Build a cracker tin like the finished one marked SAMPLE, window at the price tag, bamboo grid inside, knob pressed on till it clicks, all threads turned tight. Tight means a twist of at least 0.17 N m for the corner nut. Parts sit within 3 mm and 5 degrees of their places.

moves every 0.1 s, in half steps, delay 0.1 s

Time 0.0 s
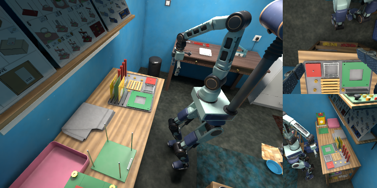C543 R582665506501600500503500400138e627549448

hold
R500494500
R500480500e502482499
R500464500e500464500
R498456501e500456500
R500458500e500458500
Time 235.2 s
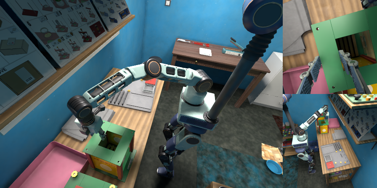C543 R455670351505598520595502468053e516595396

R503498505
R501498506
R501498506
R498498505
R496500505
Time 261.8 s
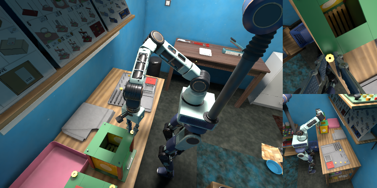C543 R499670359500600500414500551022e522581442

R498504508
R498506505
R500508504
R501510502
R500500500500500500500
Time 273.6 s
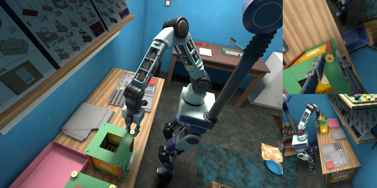C543 R499671359500600500597500476034e541556422

R501500502500388500500
R500498500499388503500
R500498500499390503500
R500500500499388503500
R500502500500388500500e468538533
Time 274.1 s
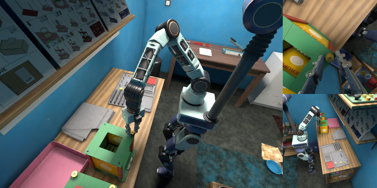C543 R499671360500600500568501573034e534563431

R501500502501388502500
R500500500499388503500
R500500500498402501476
R500500500500482500500e492510507
R500502500502568499500
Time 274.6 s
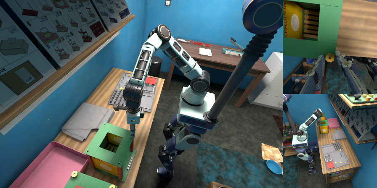C543 R499671360500600500498500600025e528571437

R502500499502606499500
R502500499501612497500
R502502499501614497500
R502502499501614497500e527470470
R501502497501612497500
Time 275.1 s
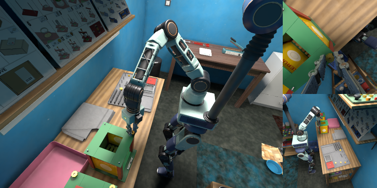C543 R499671360500600499585500552024e536561429

R501502497501612497500
R501502497501612497500
R501502497501612497500e521482468
R499502498501614497500
R499504498501614497500
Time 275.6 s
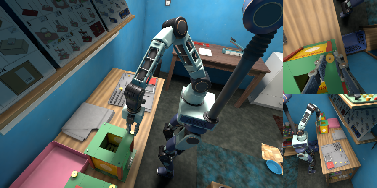C543 R499671360499600500587500450024e543554420

R499504498501612497500
R499504498501612497500
R499504498499612498500e514492476
R499504498499612498500
R497504499499612498500
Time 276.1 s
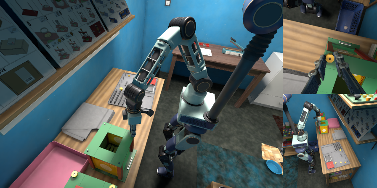C543 R500671360500600500498500400024e548551412

R497504499501612497500
R498506501502612499500
R498506501502612499500
R498506501502612499500e512498480
R498506501502612499500
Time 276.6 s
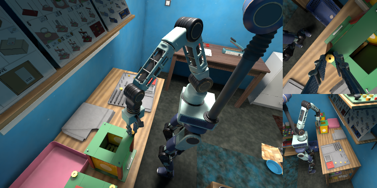C543 R499671359500600500412500453024e553549406

R498506501502612499500
R498506501501614497500
R498506501501612497500
R500506500502604499500
R500506500502564499500
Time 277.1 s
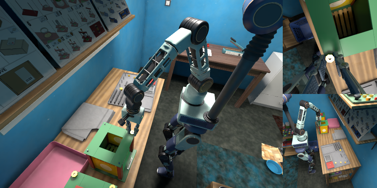C543 R499671359500600500415500552024e557549400

hold
R501506502500504500500
hold
hold
R500500500500500500500
hold
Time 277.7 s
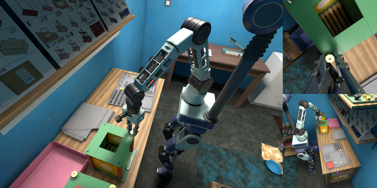C543 R499671359500600499421500562024e558549399

hold
hold
R500504500502450499510
R500506500502402499509
R500506500500386500500
R501500502499386503500
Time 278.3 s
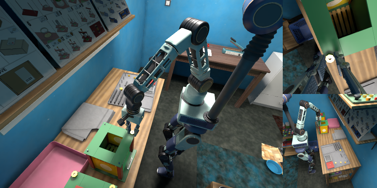C543 R499671359501600501402500520033e555549401

R501498502499386503500
R500500500498386501500
R499502498500388500500
R500500500500390500500
R500498500500388500500
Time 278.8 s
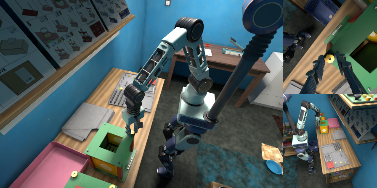C543 R499671359500600500436500424033e551550407

R500498500499388503500e481506528
R500500500499388503500
R500500500500388500500
R500500500500388500500
R500500500498388501500
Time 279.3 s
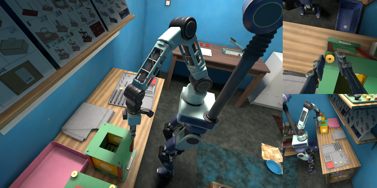C543 R499671359500600500535500407033e546552414

R501500502498388501500
R500500500499388503500
R500500500499388503500e474520532
R500500500501388502500
R500500500501388502500
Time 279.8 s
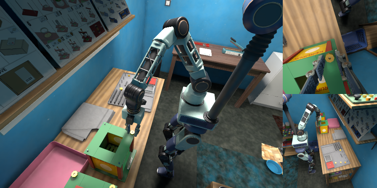C543 R499671360500600500599500486033e540556423

R502500499500388500500
R500500500498388501500
R498500501499388503500e472532536
R500500500499388503500
R500500500498388501500
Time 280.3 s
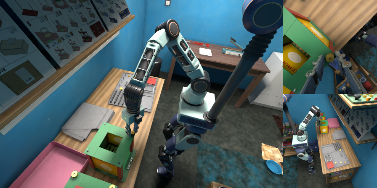C543 R499671360500600500560500580033e533564432

R500500500499388503500
R500500500501404502477
R500500500500482500500
R500500500499566498500e514480488
R502500499501606497500
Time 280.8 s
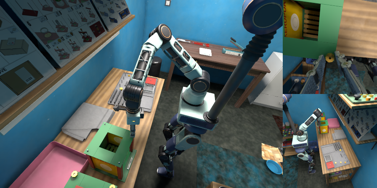C543 R499671360500600500506500600023e530568435

R502500499501614497500
R502500499502614499500e527468470
R502500499502614499500
R501502497501612497500
R501502497501612497500
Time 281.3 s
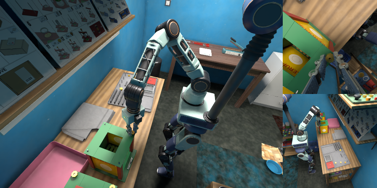C543 R499671360499600500590501543022e538559426

R501502497501612497500
R501502497501614497500
R499502498501612497500
R499502498501612497500e516490475
R499504498499612498500
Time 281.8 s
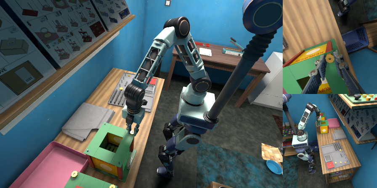C543 R499671360499600500581501441022e545553417

R499504498499612498500
R499504498499612498500
R499504498499610498500
R499504498499612498500
R499504498499614498500
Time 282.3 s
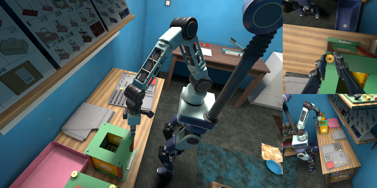C543 R500671360499600500488500401022e550550409

R498504501499612498500
R498506501499612498500
R498506501501612497500e507500483
R498506501501610497500
R498506501501612497500
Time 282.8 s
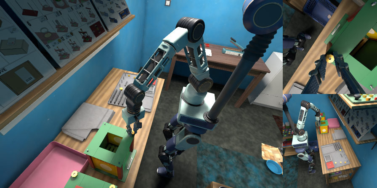C543 R499671359500600500407500463022e554549404

R500506500501612497500
R500506500502612499500
R500506500502596499511
R500506500502518499500
R501504502500432500500
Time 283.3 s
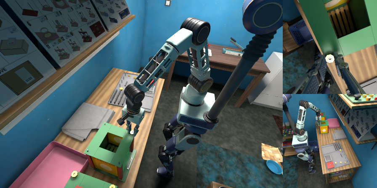C543 R499671359500600500414500552029e557549399

R499500503500394500500
R500500500500386500500
R499500498500388500500e482502526
R500500500498388501500
R501500502498388501500
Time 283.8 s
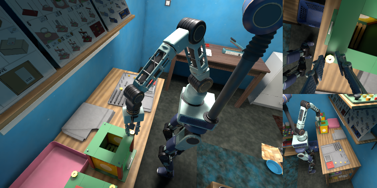C543 R499672359500600500410500457034e553550405

R500500500499388503500
R500500500501388502500
R500500500500388500500
R500500500500388500500
R500500500498390501500e479510532
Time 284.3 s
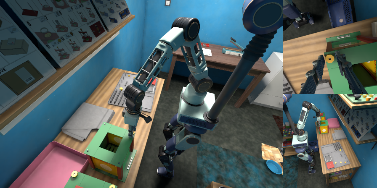C543 R499672360500600500494500400034e549551411

R500500500498388501500
R498500501499386503500
R500500500501388502500
R502500499501390502500
R500500500498388501500
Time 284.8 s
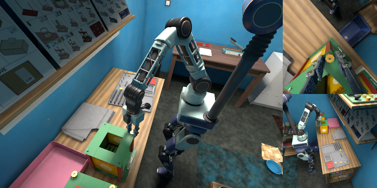C543 R499672360500600500584500446034e543554419

R500500500498386501500e473522538
R500500500499388503500
R500500500501390502500
R500498500501388502500
R500500500498388501500e471532534
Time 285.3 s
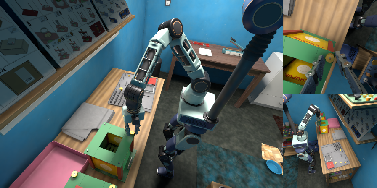C543 R499672359500600500588500548034e536561428

R501500502498388501500
R500500500499390503500
R500500500499388503500
R500500500501396502500e471538527
R498500501501436502500
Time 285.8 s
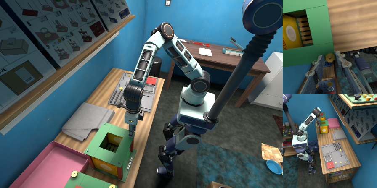C543 R499672360500600500501500600034e528570436

R500500500500478500500
hold
R500500500
R498500501500508500476
R500500500500548500500
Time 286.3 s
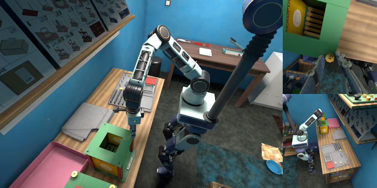C543 R499672360500600500483500599034e528571437

R500500500500590500500
R502500499501608497500
R502500499501612497500
R502500499501612497500e525470471
R501502497502612499500
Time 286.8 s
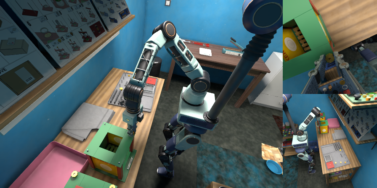C543 R499672360500600500565500576024e535562430

R501502497501614497500
R501502497501612497500
R499502498501612497500e522482470
R499502498501612497500
R499502498501612497500
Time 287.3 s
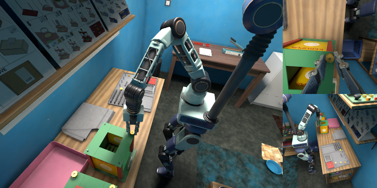C543 R499672360499600500598500480024e542555421

R499502498501612497500
R499504498499612498500
R499504498499612498500
R499504498499612498500e513492477
R499504498501612497500
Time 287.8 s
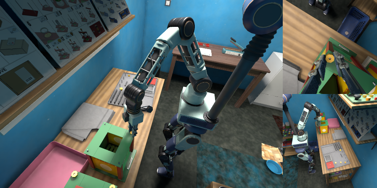C543 R499671360500600500530500404024e548551413

R499504498501612497500
R499504498500612500500
R500504500500612500500
R500500500500490500500
hold
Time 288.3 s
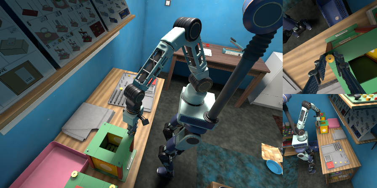C543 R499671360500600500440500420024e551550408

hold
hold
hold
R499500498500504500500
R499500498500510500500
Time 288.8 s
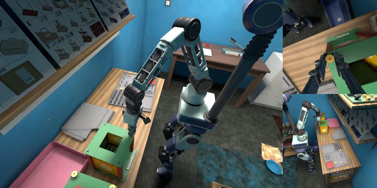C543 R499671360500600500461500408023e551550408

R500500500500508500500
hold
hold
R500500500500512500500
R500500500500524500500
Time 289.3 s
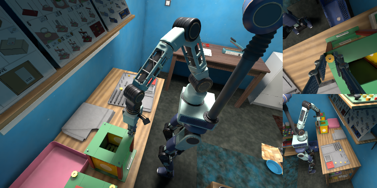C543 R499671360500600500456500410023e551550408

R500500500500528500500
R500500500500526500500
R500500500500528500500
R500500500500528500500
R500500500500494500500
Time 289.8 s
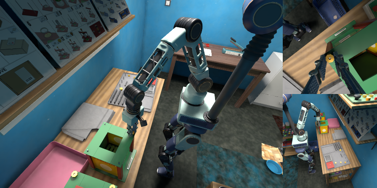C543 R499671360500600500435500424022e552550406

R500500500500484500500
hold
hold
hold
R500500500500504500500
R500500500500510500500
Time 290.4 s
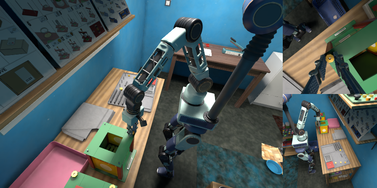C543 R499671360500600501437500422022e552550406

hold
R500500500500504500500
hold
hold
R500500500500508500500
R500500500500512500500
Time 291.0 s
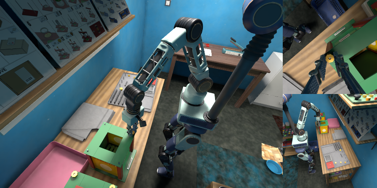C543 R499671360500600501434500425022e552550406

R500500500500510500500
hold
hold
R500500500500506500500
R500500500500512500500
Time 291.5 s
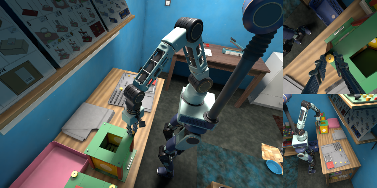C543 R499671360500600501430500428022e552550406

R500500500500516500500
R500500500500516500500
hold
hold
R500500500500502500514
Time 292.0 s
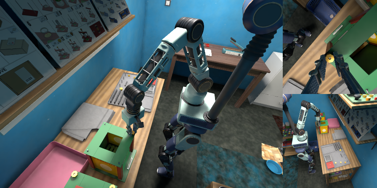C543 R499671360500600501424500435022e553550405

hold
hold
hold
hold
hold
R500476500
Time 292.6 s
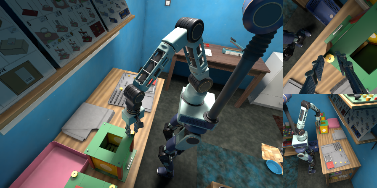C543 R499671360500600501423500436037e553550405

R500458504500502500500
R498472522500510500500
R497500545501520502500
R492520582501534502500
R490526612502546504500
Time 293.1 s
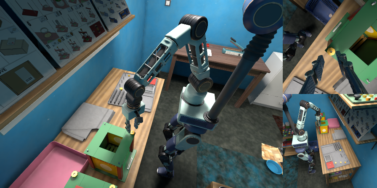C543 R499667366499600501417500444037e558546409

R489528627502552504500
R489528627502552504500
R489530627502552504500
R490530628503554505500
R490530628503554505500
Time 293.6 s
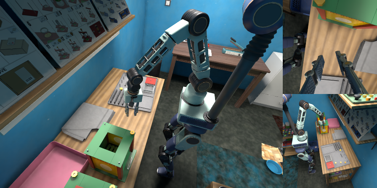C543 R496675401496600503400497491037e560545417

R489528627501552506500
R488528629501554506500
R489528627501552506500
R489530627501552506500e474516539
R489530627501552506500e472518545
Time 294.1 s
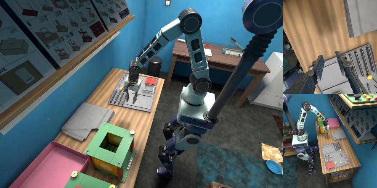C543 R494683436493600505409491540037e554547426

R490530628499554507500
R487528627499554507500
R490528628499552507500
R489530627499552510500
R490530628499552510500
